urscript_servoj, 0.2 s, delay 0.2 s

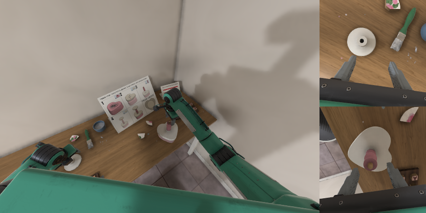R joints 39 3 -44 90 30 -115 107, 564 -2 182, 1 0 -100, 84 54 1, 60. L joints -49 44 26 131 28 -77 -104, 283 526 127, 24 28 -93, 86 -51 7, 70. Torso joints 812. Base. Camera 132 12 782, 67 8 -74, 12 -99 0
servoj([0.6761, 0.0547, -0.7632, 1.5774, 0.5269, -2.0078, 1.8643]) # right
rq_move(116) # right
servoj([-0.8576, 0.7659, 0.4526, 2.2949, 0.4865, -1.3517, -1.8229]) # left
rq_move(93) # left
set_torso([0.812])
set_base([0.000, 0.000, 0.0000])

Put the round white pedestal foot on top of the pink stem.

servoj([0.6767, 0.0545, -0.7635, 1.5756, 0.5267, -2.0071, 1.8636]) # right
servoj([-0.9468, 0.7314, 0.4818, 2.2763, 0.3602, -1.2674, -1.8665]) # left
rq_move(92) # left
set_base([0.000, 0.000, -0.0001])
